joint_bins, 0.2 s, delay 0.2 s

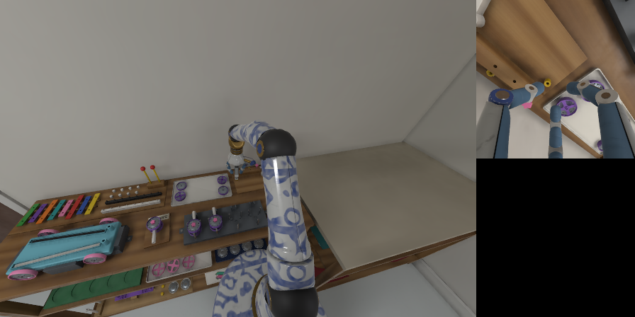R joints 9 41 15 80 -10 61 -101, 598 11 859, -2 2 -100, -31 95 2, 39, tips 0 -28 147, 24 13 147, -23 14 147. Torso joints 453. Base. Camera 22 132 1485, 73 -17 -66, -22 -98 0

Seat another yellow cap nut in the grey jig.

128 130 128 127 128 128 127 70 128 128 128 128 128 128 128 128 128 128 128 128 128
